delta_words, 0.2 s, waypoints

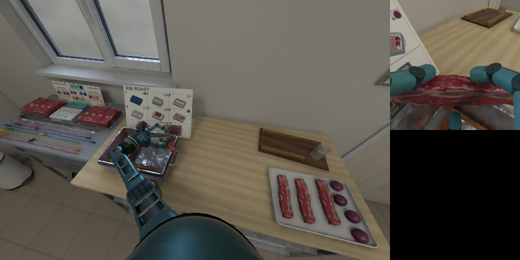R -148 571 486, 90 28 33, 18 44 -88, 67, tips 0 -35 149, 25 15 148, -53 30 153. Base. Head 0 47. Camera 699, 0 73 68, 100 0 0

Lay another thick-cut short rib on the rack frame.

R right 3 down 5 away 2 tipaway 1 tipleft 4 open 39t500479503i527516503m493504500 B500500500
